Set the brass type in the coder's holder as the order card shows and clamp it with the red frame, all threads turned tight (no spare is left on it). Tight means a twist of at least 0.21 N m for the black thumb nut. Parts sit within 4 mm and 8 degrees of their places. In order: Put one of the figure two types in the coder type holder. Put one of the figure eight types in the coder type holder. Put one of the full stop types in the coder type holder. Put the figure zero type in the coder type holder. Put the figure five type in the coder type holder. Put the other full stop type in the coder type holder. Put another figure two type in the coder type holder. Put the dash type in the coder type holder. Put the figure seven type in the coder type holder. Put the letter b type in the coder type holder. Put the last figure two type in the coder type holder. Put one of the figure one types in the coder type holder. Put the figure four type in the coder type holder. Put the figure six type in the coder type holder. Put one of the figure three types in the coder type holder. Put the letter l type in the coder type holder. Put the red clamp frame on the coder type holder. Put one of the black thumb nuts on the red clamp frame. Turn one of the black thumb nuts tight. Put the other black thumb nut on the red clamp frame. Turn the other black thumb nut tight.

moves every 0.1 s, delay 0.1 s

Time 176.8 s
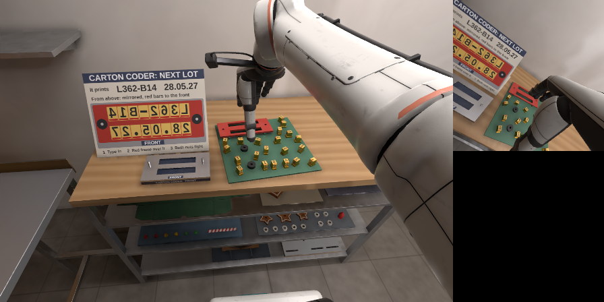C542 R511589380500600500495500600137t521485675i530648677m506649678r482650673l460647646e536535246

hold
Ri499500500m500497500
Ri497500500m500473498r500485502l500497502
Ri494500500m501438479r501441491l502469509
Ri493500499m502424446r502417458l509424494
Rm503446439r503431425l510414454
Rm502478458r502469435l506446436
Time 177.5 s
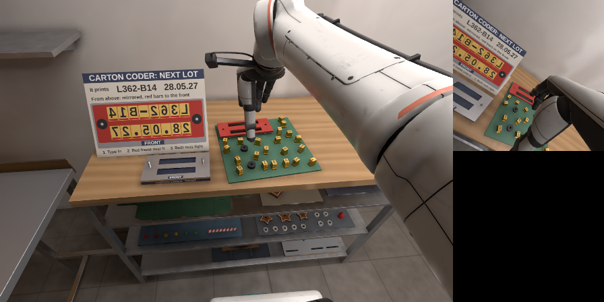C542 R511589380500600500495500600110t521484675i524647677m507584654r483588660l464608655e536535246

Rl501487452
Rm500498491r501500492l499502479
Rt505501501i502506499m500499493r501500497l500502494
Rt506507501i508507498m500500495
Rt503521504i507485504
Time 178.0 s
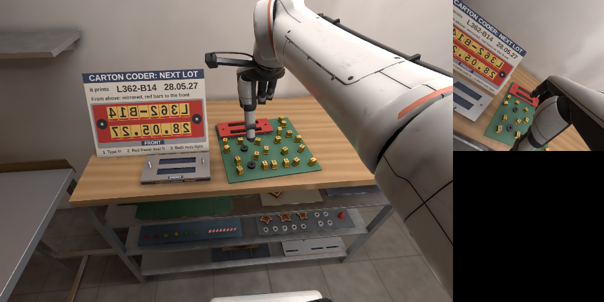C542 R511589380500600500495500600098t522484675i522645678m509561607r486557595l469555587e536535246

Rt500517504i507485504
Rt497502501i505485503
Rt498495500i503485502
Rt500498500i501485502
Rt501507501i499485501
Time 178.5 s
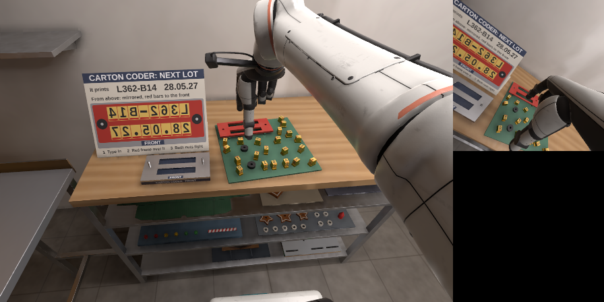C542 R511589380500600500495500600077t524497679i533628681m509562605r486557594l469556587e536535246

Rt501508501i499485500
Rt501510501i499485500
Rt502515500i499485499
Rt502515499i499485498
Rt502512499i499485498
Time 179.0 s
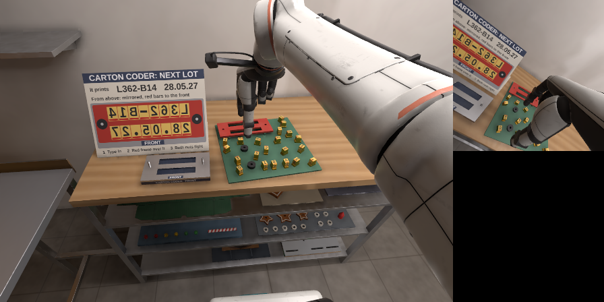C542 R511589380500600500495500600046t527514680i531600682m509562605r486557594l469556587e536535246

Rt501512498i499487497
Rt501513498i499488498 B505500500
Rt501510498i499493498 B518501500
B531502500
B534502500
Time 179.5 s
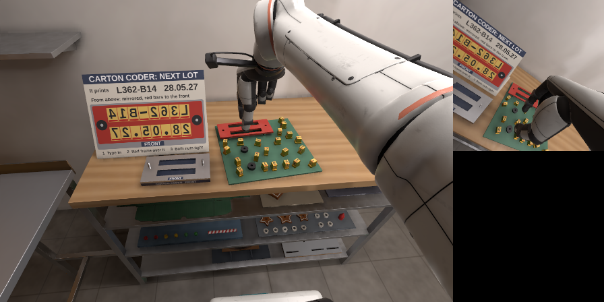C542 R511588380500600501495499600019t528531677i530582679m509562605r486557594l469556587e535535247

B527501500
R501499499 B512501500
hold
hold
hold
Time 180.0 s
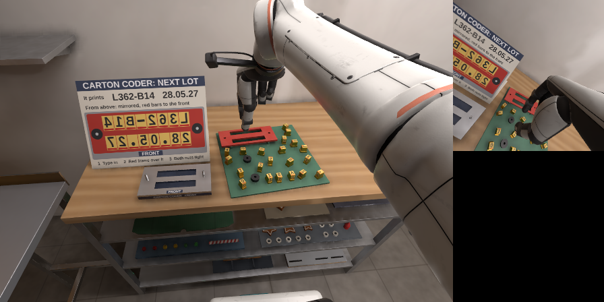C543 R511589380500600500495500600017t529533677i530581678m509562605r486557594l469556587e536535246

hold
hold
hold
R501499500
R505498504500504500500
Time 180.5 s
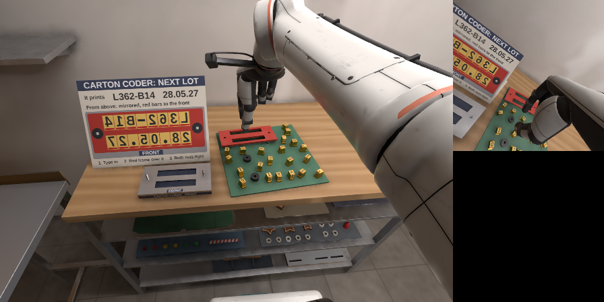C542 R511589380500600500495500600017t529533677i530581678m509562605r486557594l469556587e536535246

R511496509500508500500
R517495515500512500500
R521493519500515500500
R523494520499517500500
R522495520499518499500
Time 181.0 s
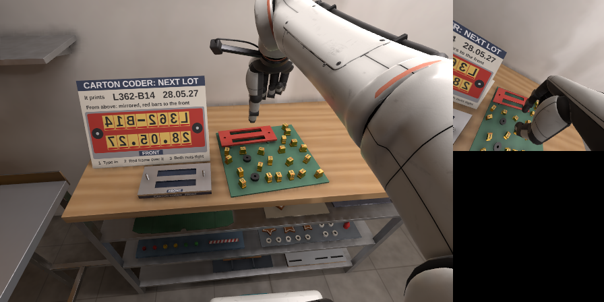C542 R520586388499600499518501598017t529533677i530581678m509562605r486557594l469556587e534534254

R522495520500518499500
R521495519500518499500
R520496517500518499500
R520498518500518499500
R519498517500518499500
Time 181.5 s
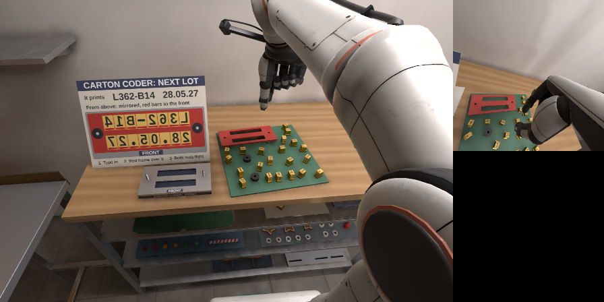C542 R530584398499600499548502588017t529533677i530581678m509562605r486557594l469556587e532534264

R518499516500517499500
R518500516500517499500
R518503516500517500500
R519507517500518500500
R520512517499518499500
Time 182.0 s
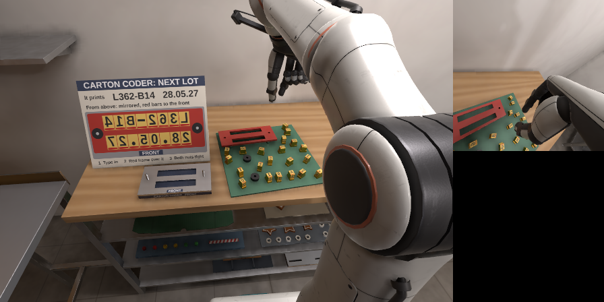C542 R541585407498600499575502567017t529533677i530581678m509562605r486557594l469556587e531535278

R520517517499518499500
R520523517500518500500
R520528517500518500500
R521533518500518500500
R521537518500516500500
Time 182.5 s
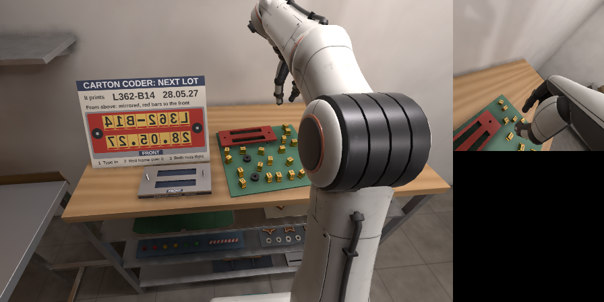C543 R551597417497600499593503537017t529533677i530581678m509562605r486557594l469556587e530540296

R521541518500516499500
R519542516500515499500
R517540514500512500500
R514533510500509500500
R509522507501506500500
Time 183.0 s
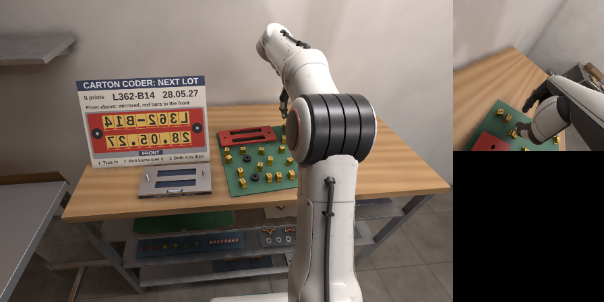C543 R562620426496600499599504510017t529533677i530581678m509562605r486557594l469556587e532550314

R504510503501503500500
hold
R500499499
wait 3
R500498498
hold
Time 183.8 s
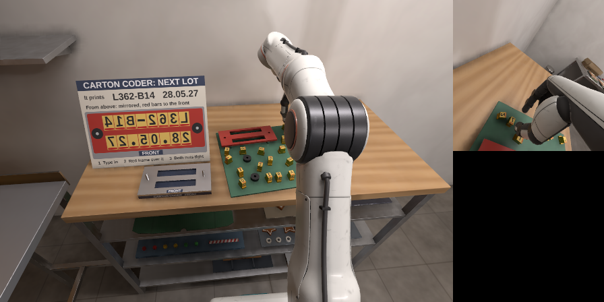C543 R564624428496600500600504506017t529533677i530581678m509562605r486557594l469556587e532553317

R500498498
hold
hold
hold
R500505501
R500512502
